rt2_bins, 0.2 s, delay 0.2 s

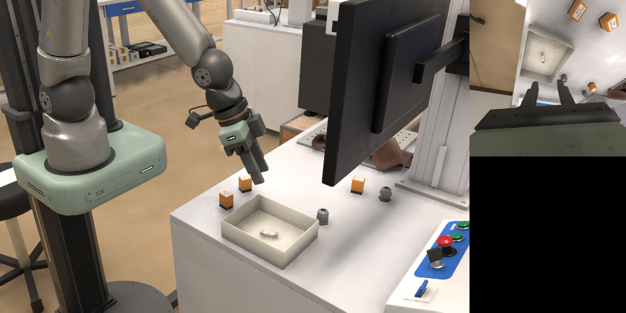R 475 146 151, 36 19 -91, -45 89 0, 38. Camera 927 -447 588, -58 66 -48, 76 65 -1

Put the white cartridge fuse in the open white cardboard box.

1 128 128 128 128 128 128 167
